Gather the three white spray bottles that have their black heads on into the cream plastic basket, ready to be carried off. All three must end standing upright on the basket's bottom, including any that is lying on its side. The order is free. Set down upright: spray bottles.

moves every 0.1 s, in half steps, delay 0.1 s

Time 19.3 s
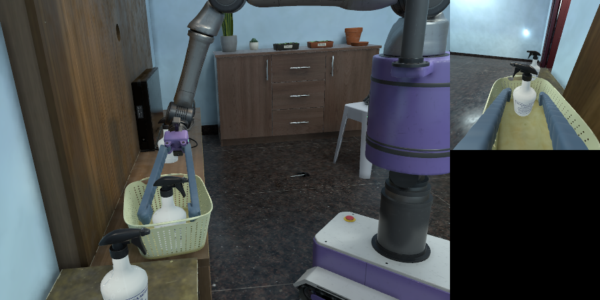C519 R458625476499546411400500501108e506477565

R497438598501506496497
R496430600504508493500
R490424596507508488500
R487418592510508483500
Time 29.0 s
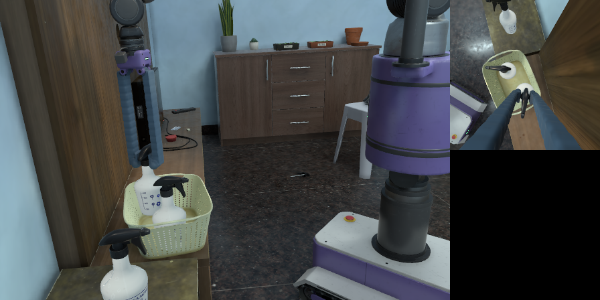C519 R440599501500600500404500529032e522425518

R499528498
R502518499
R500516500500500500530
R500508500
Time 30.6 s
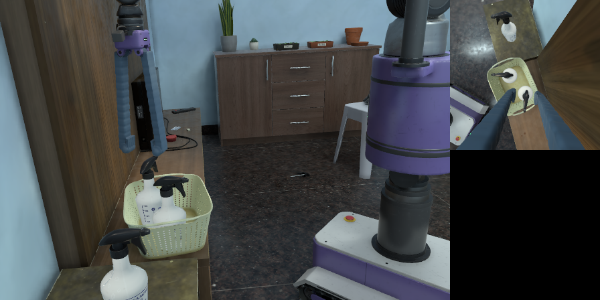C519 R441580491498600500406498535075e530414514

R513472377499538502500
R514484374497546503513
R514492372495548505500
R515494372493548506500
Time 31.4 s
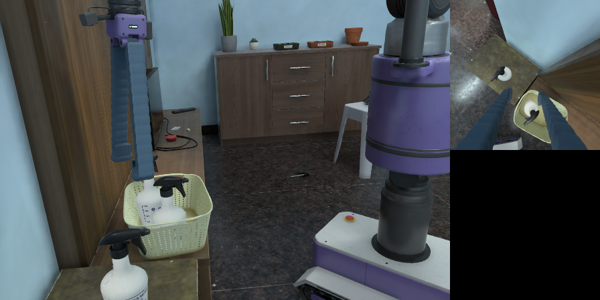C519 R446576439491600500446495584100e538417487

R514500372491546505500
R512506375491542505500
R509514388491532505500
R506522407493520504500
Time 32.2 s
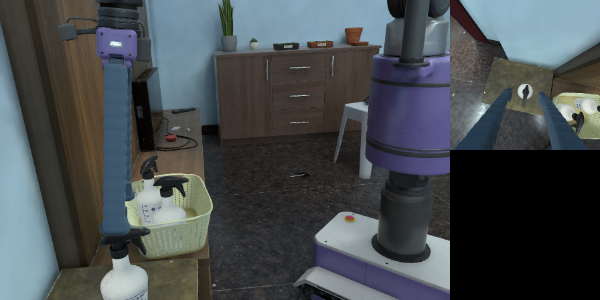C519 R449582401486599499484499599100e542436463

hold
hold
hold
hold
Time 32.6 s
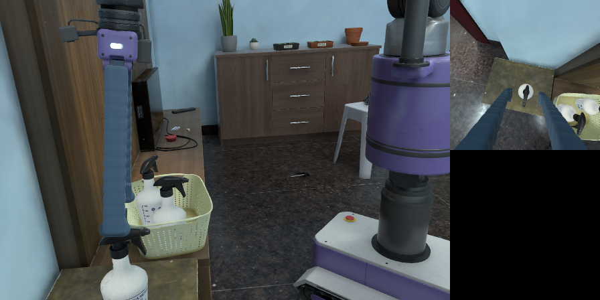C519 R449583401486599498484500599100e542436464

R499510502500502500500
R495526505500504500500
R491554506500508500500
R489572505500512500500
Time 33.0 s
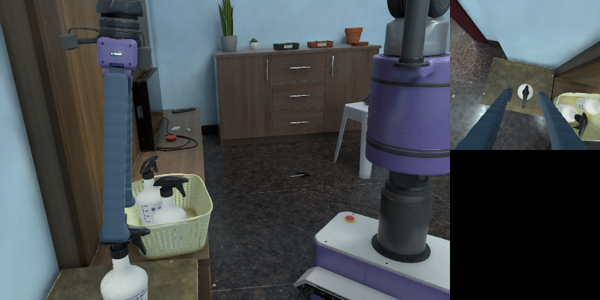C519 R448587401486599498486500599100e541437464

R488572503
R490560501
R492542500
R496530501
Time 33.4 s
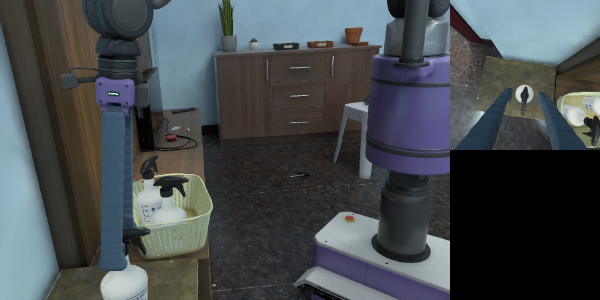C519 R446602402487599499490500600100e538449462

R500510500
R499500498
hold
R500498500500502500460
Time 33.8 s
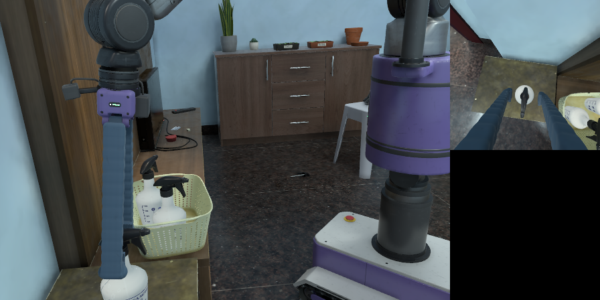C519 R445605402486599499490500600100e537452462

R500496500500502500460
R502496499500500500460
R502498499500500500460
R500498500500500500460
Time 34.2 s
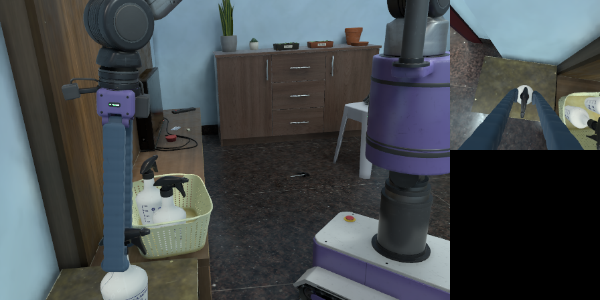C519 R445605402486599499491500600048e537452462

R500498500500500500463
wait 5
R500500500
hold
hold
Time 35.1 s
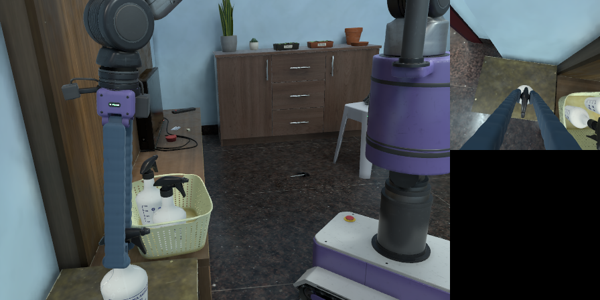C519 R445605402486599499491500600032e537452461

R500488500
R500472500
R500450500
R501434502
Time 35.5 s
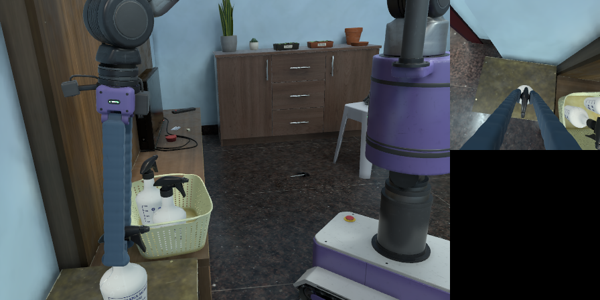C519 R445601402486599499491500600032e538448462

R502412501
R503390503
R505380509500498500500
R505378519502496499500
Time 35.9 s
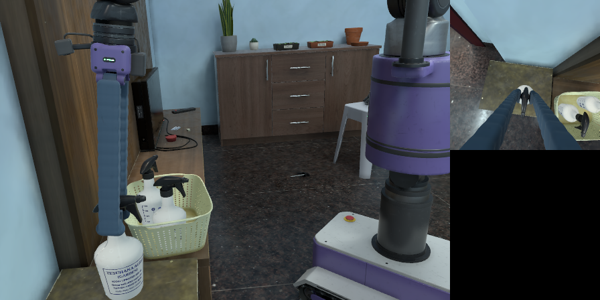C519 R445584402486599499491500600032e540439464

R508382539501496498500
R511394555501496498500
R514408577501496498500
R516422593501496498500
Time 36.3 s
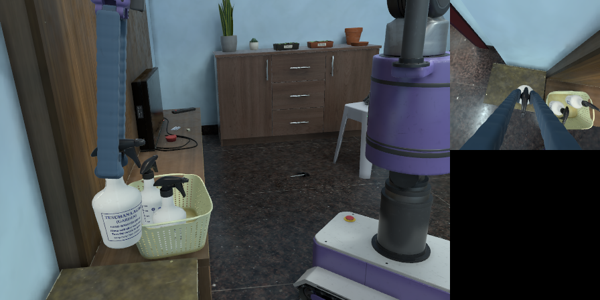C519 R447560410485599498488501599032e546420472

R520442606501496498500
R522456612
R521474617504496499500
R522484620
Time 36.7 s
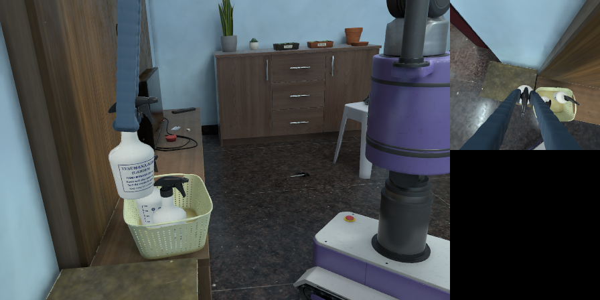C519 R452546435485599496485502599032e553395491

R522492620503496497500
R522494620503496497500
R522500620504496499500
R524504620504496499500
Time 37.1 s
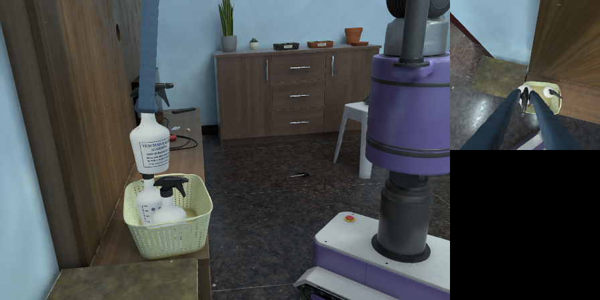C519 R456545459486599496481501598032e556387503

R523514616504496499500
R519532611503496497500
R518560597
R515580579504498499500
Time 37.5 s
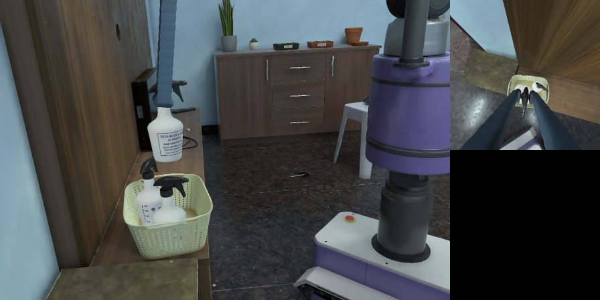C519 R461549484486599496478501598032e559381516

R511588549
R506582523
R502558506
R500534500
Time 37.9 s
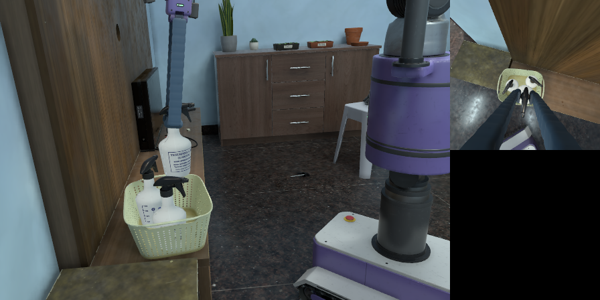C519 R463567496487599496477500597032e551386520

R502512499
hold
hold
hold
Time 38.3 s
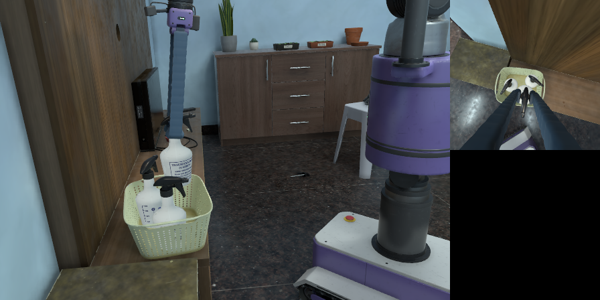C519 R463573496486599497477500597032e549389519

hold
R502510499
R503526497
R505550495
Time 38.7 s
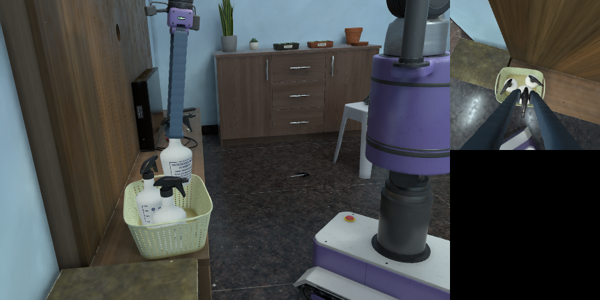C519 R463574496486599497477500597032e547390518

R504570493
R505592495
R503598497
R501582498
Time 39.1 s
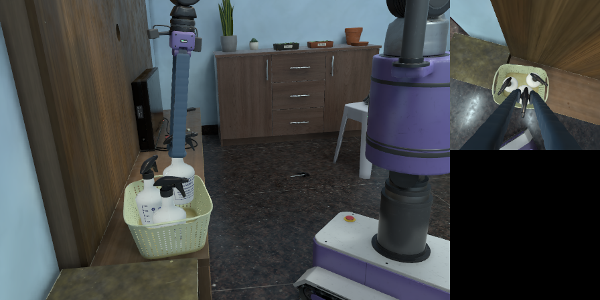C519 R464589495487599497477500597032e541398516

R502560499
R502538499
R502528499
R500520500
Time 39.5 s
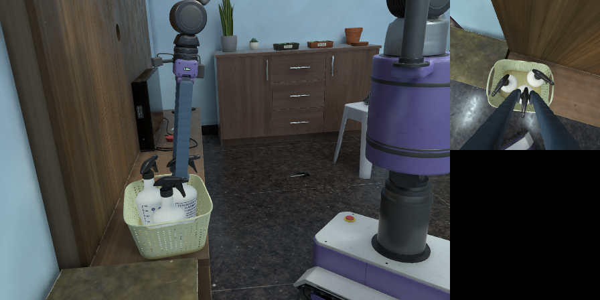C519 R464604495486599497477500597032e534408514

R500516500
R500508500
hold
hold
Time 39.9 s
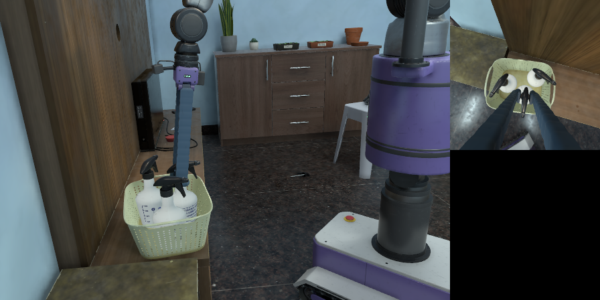C519 R464608495486599497477500597032e532410513

R502500499500498500530
hold
R500500500500500500500
hold
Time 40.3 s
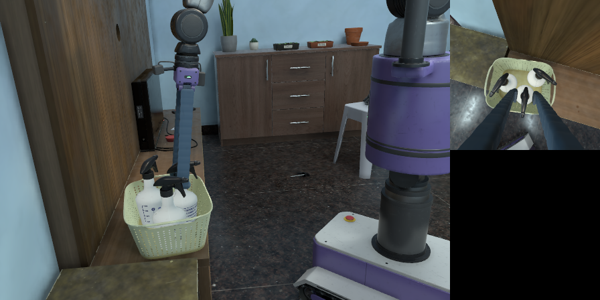C519 R464608495486599497477500597062e532411513

R502488499
R504476501
R507452502
R511428501
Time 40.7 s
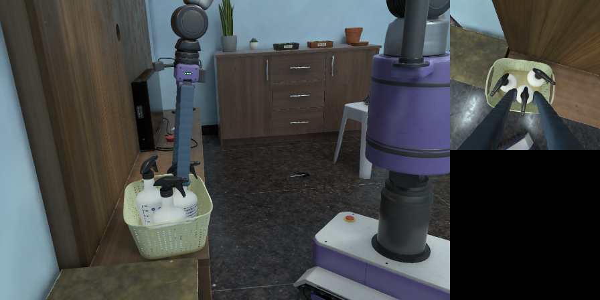C519 R464605495486599497477500597062e533409513

R518402504
R526386505
R544386509499500498540
R566394515501500498540
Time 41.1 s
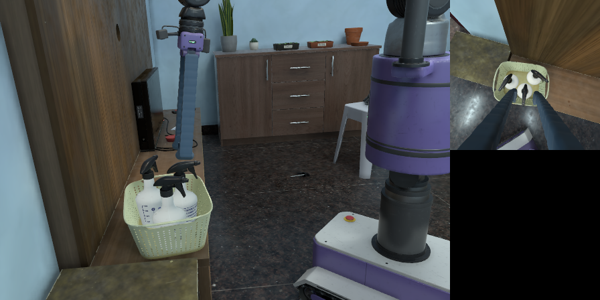C519 R469584496485599497477500597062e544394516

R580414520501500498540
R582436520501500498540
R569458517501500498540
R546474510501500496540
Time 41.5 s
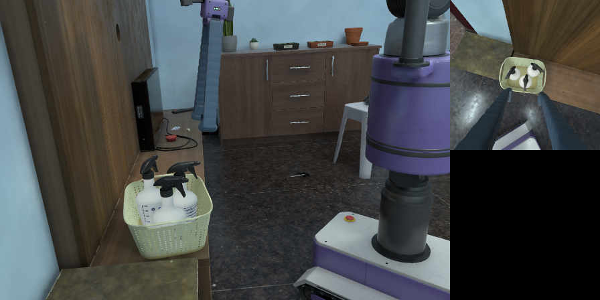C519 R485567500484599497477500597102e562377521

R526486505501500496540
R511496503501500496540
R504498501501500498540
R500498500499500498540
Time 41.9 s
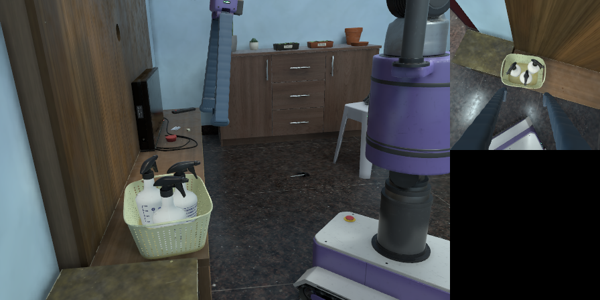C519 R491565501486599497477499597144e567373522

R499498498500500500540
R498498501500500500524
hold
R500496500
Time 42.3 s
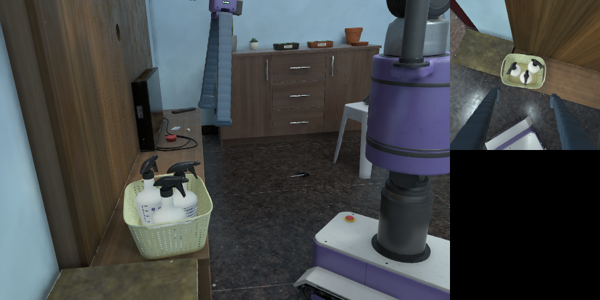C519 R490565501486599497477500597190e567373522

hold
hold
hold
hold
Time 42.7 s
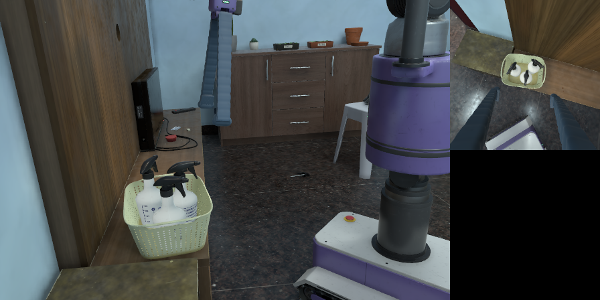C519 R490565501486599497477500597190e567373522

hold
hold
hold
hold
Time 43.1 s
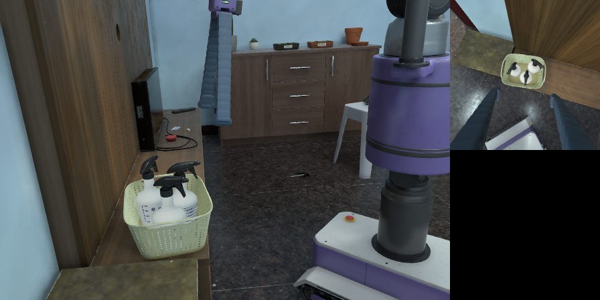C519 R490565501486599497477500597190e567373522

hold
hold
hold
hold
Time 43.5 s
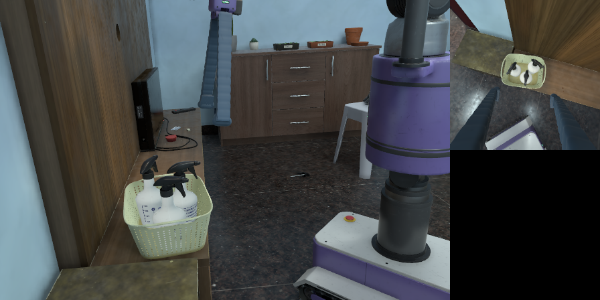C519 R490565501486599497477500597190e567373522

done
